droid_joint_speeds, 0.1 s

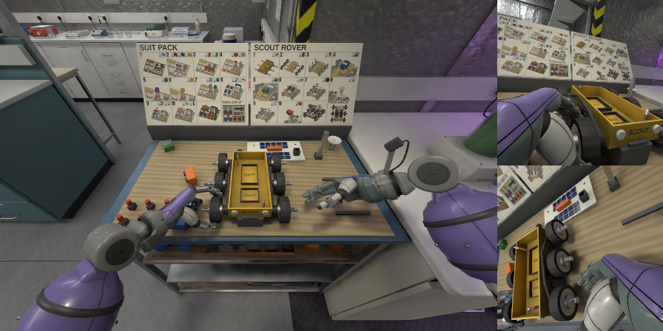R joints 35 46 -5 112 88 -81 69, 421 -164 946, -30 90 -32, 71 -2 -70, 76, tips 15 1 124, 24 92 125, 6 92 126, -10 41 66. L joints 12 24 -3 130 49 -49 22, 423 90 902, 18 -71 -68, -96 2 -26, 67, tips 14 -6 124, 23 -88 125, 6 -88 125, -10 -43 56. Torso joints 436. Base. Head 0 45. Camera 166 0 1322, 71 0 -70, 0 -100 0

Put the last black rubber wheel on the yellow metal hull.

[0.00, 0.00, 0.00, 0.00, 0.00, 0.00, 0.00, 0.21, 0.000, 0.000, 0.000, 0.000, 0.000, 0.000, 0.000, 0.000, 0.000, 0.000, 0.000, 0.000, -0.02, 0.05, 0.05, 0.03, 0.06, -0.01, 0.00, 0.27, 0.000, 0.000, 0.000, 0.000, 0.000, 0.000, 0.000, -0.010, -0.002, 0.000, 0.000, 0.000, 0.000, 0.000, 0.000, 0.00, 0.00, 0.00]
